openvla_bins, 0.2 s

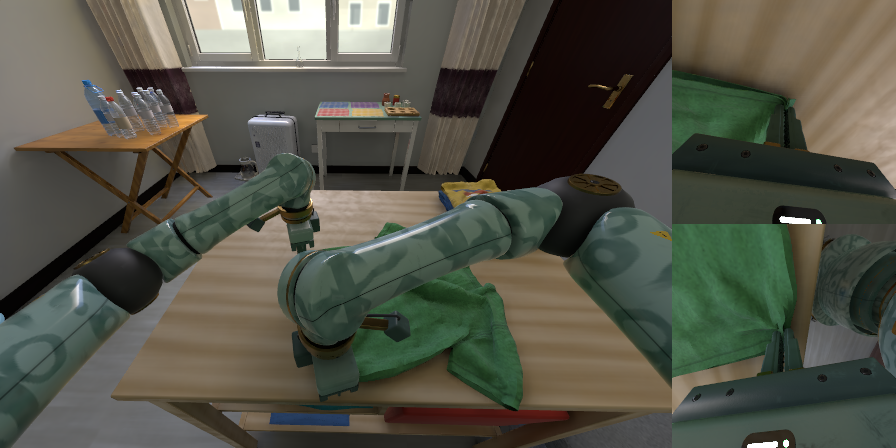R -9 227 353, 1 78 63, 24 61 -75, 4. L -82 75 542, 0 78 63, -28 -60 75, 3. Base. Head 0 39. Camera 424, 0 -78 -63

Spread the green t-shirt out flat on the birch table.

125 125 127 128 129 129 10 126 125 128 128 129 128 9 128 128 128 128 128
